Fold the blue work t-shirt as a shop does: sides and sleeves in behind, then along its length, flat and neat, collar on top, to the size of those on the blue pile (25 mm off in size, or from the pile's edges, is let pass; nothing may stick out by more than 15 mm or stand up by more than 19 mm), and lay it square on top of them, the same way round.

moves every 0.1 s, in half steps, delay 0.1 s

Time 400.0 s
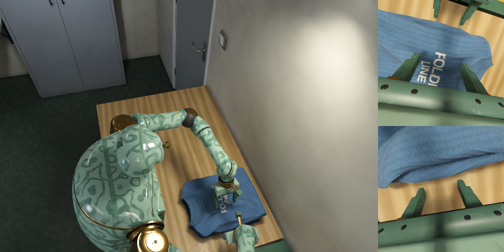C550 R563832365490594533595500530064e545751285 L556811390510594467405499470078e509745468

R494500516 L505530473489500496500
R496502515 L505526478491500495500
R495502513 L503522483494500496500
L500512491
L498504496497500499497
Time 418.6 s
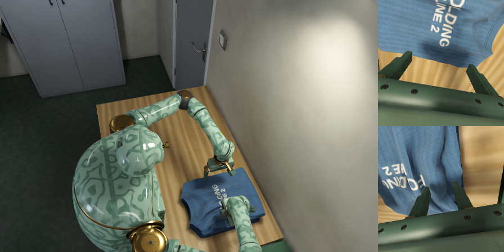C550 R555818381493597523529524408045e554738301 L547800425500600500405500470110e503729481

R498516501520500506500
R499514503520500506500
R499514503519500507500
R499514503516502506496
R499512503515502504500
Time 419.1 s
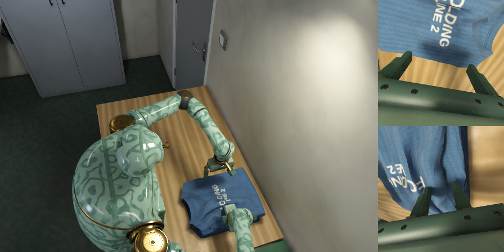C550 R555822381487591540528542414042e550745293 L547800425500600500405500470110e503729481

R499508503512500503500
hold
hold
hold
R498500505
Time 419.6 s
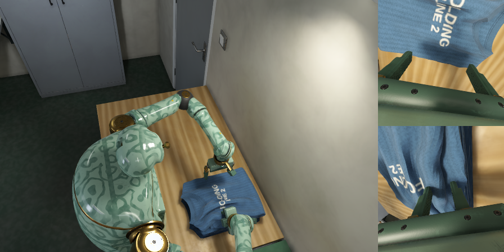C550 R555824382485587548526550417038e548749290 L547800425500600500405500470110e503729481

R497500508
R496500511
R495498509500500500497
R496498506
R497498504502500499497
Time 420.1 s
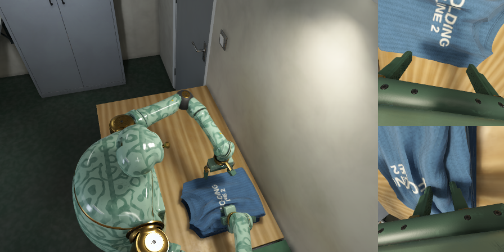C550 R555824384485587548526550417035e549749292 L547800425500600500405500470110e503729481

R498500501
R499502498500500500497
R501502497
R502502495500500500497
R501502493
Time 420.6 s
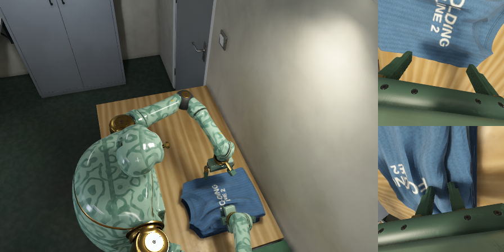C550 R555825384485586548526550418026e549749292 L547800425500600500405500470110e503729481

R501502493500500500497
R500502496
R500502496500500500497
R502502495
R501500493500500500497
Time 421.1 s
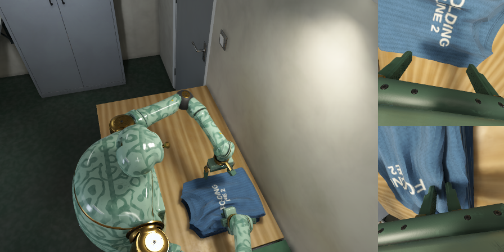C550 R555825382485586548526550418020e548750291 L547800425500600500405500470110e503729481

R500500496
R499500498500500500497
hold
R500500500500500500497
hold
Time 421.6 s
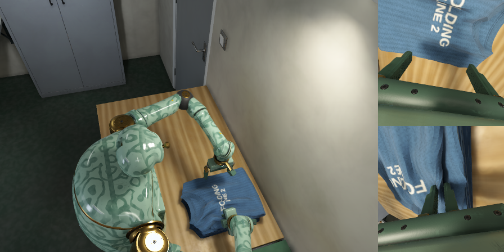C550 R555826382485586548526551418011e548750290 L547800425500600500405500470110e503729481

R498498501500500500497
hold
R500500500500500500497
hold
hold
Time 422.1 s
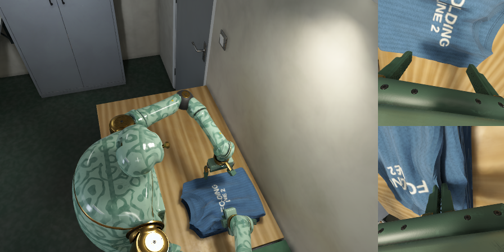C550 R555826382485586548526551418004e548750290 L547800425500600500405500470110e503729481

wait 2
R499498498499500498507
hold
R498500501500500500507
R498500501
hold
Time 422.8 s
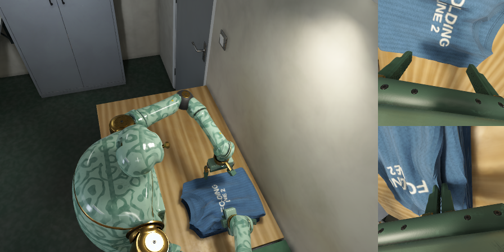C550 R555826382485586548526550418005e548750290 L547800425500600500405500470110e503729481

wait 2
R499496498503500501500
R501494497
R501494497505500502500
R501492497507500501500
R500492496508500503500
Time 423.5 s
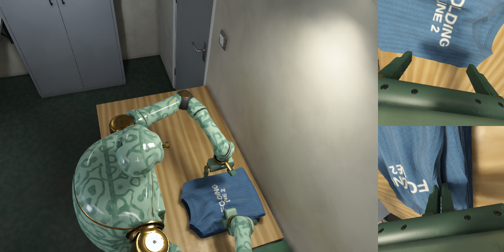C550 R556825381484585550526552419005e547750289 L547800425500600500405500470110e503729481

R500492496508500503500
R502492495508500503500
R501494493508500503500
R501496493510500502500
R501494493510500502500
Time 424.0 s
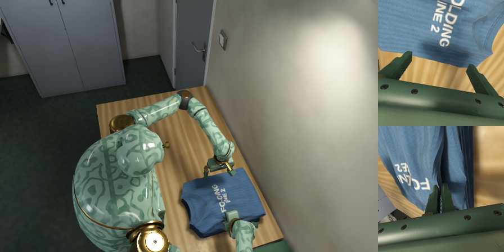C550 R556823380482581556524559423005e545751285 L547800425500600500405500470110e503729481

R501496493508500503500
R500498491508500503500
R502498490510502502500
R502500490508500503500
R503500492508500503500
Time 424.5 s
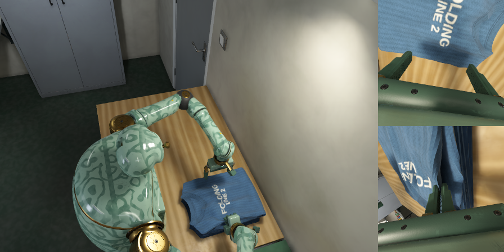C550 R557822378481575563523566428005e542753281 L547800425500600500405500470110e503729481

R503502492508500503500
R501502493505500502500
R499500494505500502500
R500500496
hold
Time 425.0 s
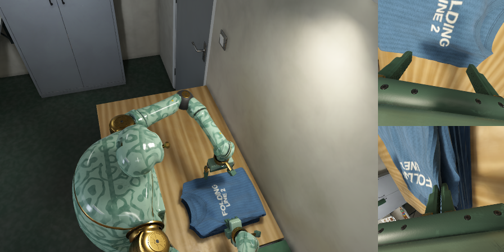C550 R557823376479571567521570432005e540755279 L547800425500600500405500470110e503729481

R500500500
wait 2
R499500498
R500500496
hold
R500500496
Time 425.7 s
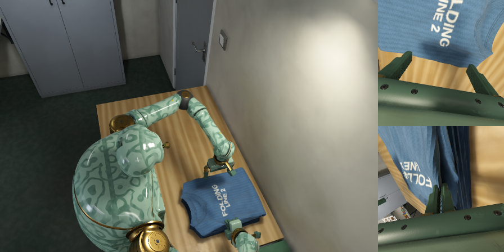C550 R557823375479571568521571433005e540755278 L547800425500600500405500470110e503729481

R501502493
hold
R500502496
hold
R499502498
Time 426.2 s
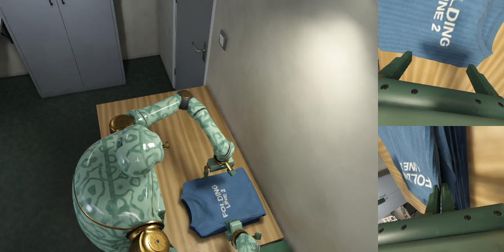C550 R558823374479571568521571433005e539756278 L547800425500600500405500470110e503729481

R499504498
hold
hold
hold
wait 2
R498496501499500498510e505492502
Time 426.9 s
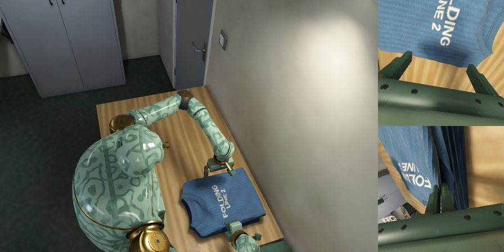C550 R558824374479571568521571433005e539756278 L547800425500600500405500470110e503729481

R499496503499498498514e506490504
R499496503
R497494504
hold
hold
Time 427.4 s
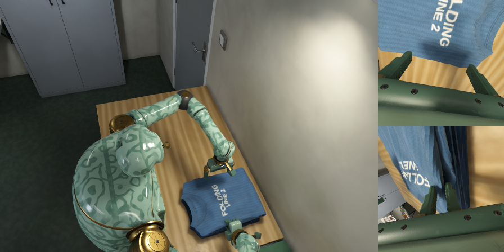C550 R557823375479571567522570433019e540754278 L547800425500600500405500470110e503729481

R501496497
R502492490
R504486485
R506484480
R507482477
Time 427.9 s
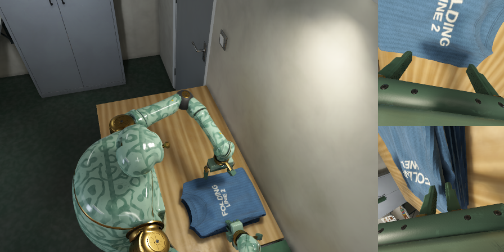C550 R558821372479571567522570432019e539753277 L547800425500600500405500470110e503729481

R507480477500500500505
R504482485499494498500
R501488493497488495504
R499490498494484492500
R497490499493482490505
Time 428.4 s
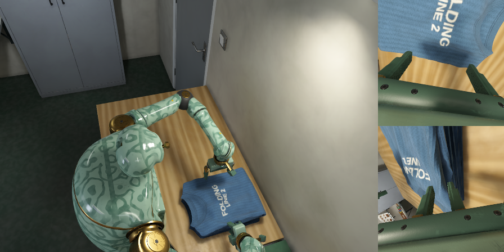C550 R560817368477573565528569433028e538751274 L547800424500600500405500470110e503729481

R497490499495480489500
R499490498495478489506
R499490498495476489500
R500488500492476488506
R498488501491474486500
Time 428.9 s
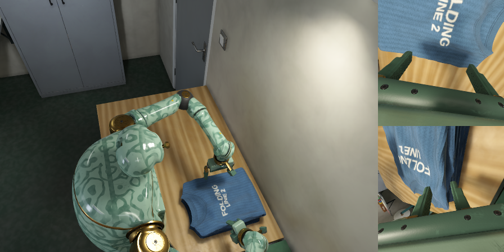C550 R559814368473578556548561437045e541748276 L547800425500600500405500470110e503729481

R497488499493474486507
R497488499493472486500
R498486501491472486506
R499488503491470486500
R499488503492470484508
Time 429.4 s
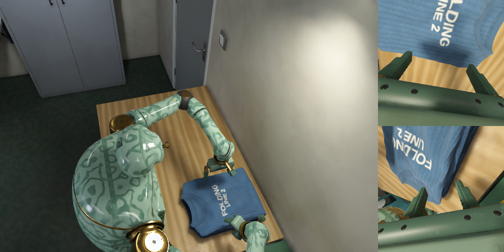C550 R559811368471586542570549448058e544745281 L547800424500600500405500470110e503729481

R499488503492470484500
R498486505491470485507
R498488505491470485500
R499488507492470484506
R499490507492470484500
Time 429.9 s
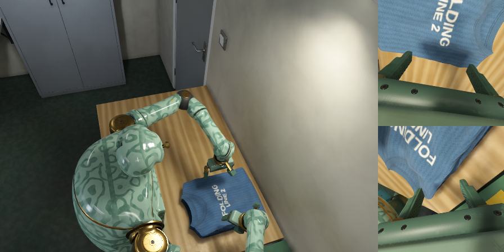C550 R559808369474593527588534468079e548742287 L547800425500600500405500470110e503729481

R499490507491470485507
R499490507491470485500e514482529
R500490509493472486506e512482525
R500490509493472486500
R497492508493472486506
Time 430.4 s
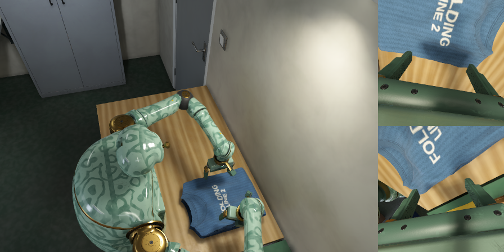C550 R559806371482597514598519492092e552738293 L547800425500600500405500470110e503729481

R498492510493474486500
R498492510492476488505
R498492510492478488500
R501494511495478489504
R501494511495480489500
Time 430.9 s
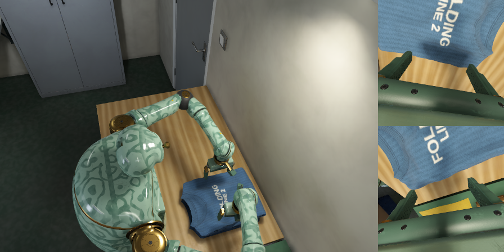C550 R559804374492600505599507515107e554736300 L547800425500600500405500470110e503729481

R500494509495482489504
R497494508496484491500
R499496507497486493500
R500498504
R499498503499498498500
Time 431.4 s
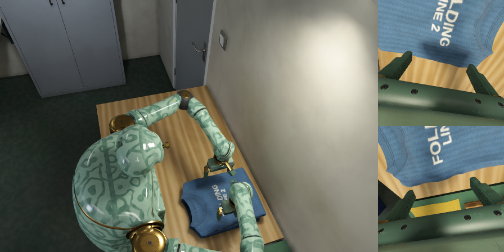C550 R559803376500600500595500530110e555734305 L547800425500600500405500470110e503729481

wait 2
R499500498
hold
R499500498
R499500498
R499500498
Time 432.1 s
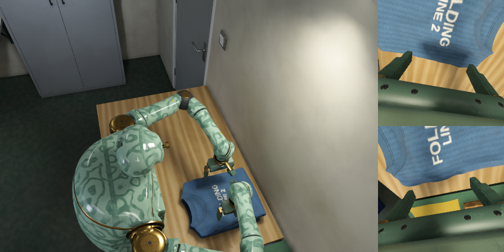C550 R559803376500600500595500530110e555734305 L547800425500600500405500470110e503729481

hold
hold
R490502498
R479504497
R471508496
R467510496
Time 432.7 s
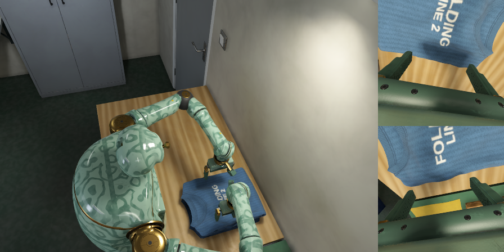C550 R557803375500600500595500530110e555734304 L547800425500600500405500470110e503729481

R465510497
R467508496501498502500
R471508496
R476506496
R483502497
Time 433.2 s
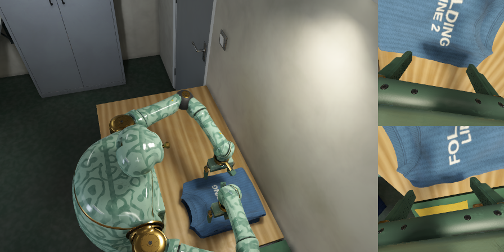C550 R548806374500600500595500531110e554736304 L547800425500600500405500470110e503729481

hold
R500500500
hold
R500500500500500500460
R498502501500500500460
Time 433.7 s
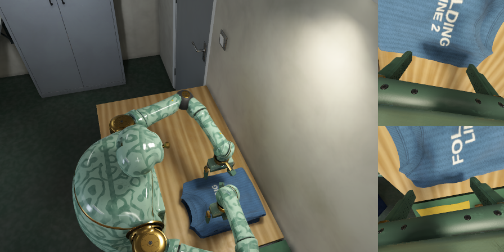C550 R547807374500600500595500531110e554736303 L547800425500600500405500470110e503729481

R498508501500500500460
R498512501500500500460
R501514502500500500460
R501516502500502500475
R498520501
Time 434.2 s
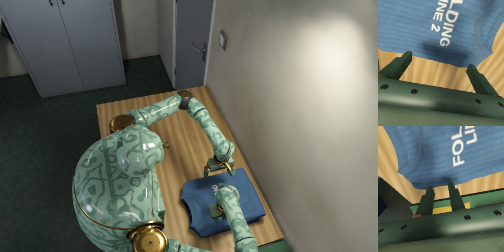C550 R547809375500600500595500530015e554738304 L547800425500600500405500470110e503729481

R498522501
R498524501
R498526501
R501528502
R500528500
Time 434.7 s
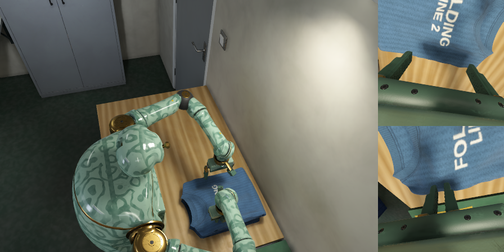C550 R547816375499600500595501530014e554742305 L547800425500600500405500470110e503729481

R498530501
R498528501
R498526501
R500524500499500498500
R498520501
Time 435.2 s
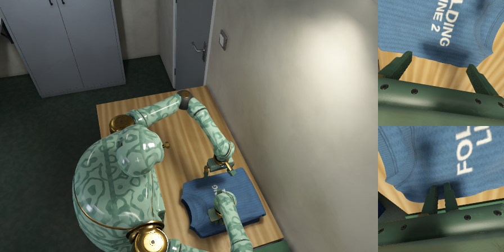C550 R547824375500600500595500530014e553747306 L547800425500600500405500470110e503729481

R498510501
hold
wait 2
R500502500
hold
R499502498
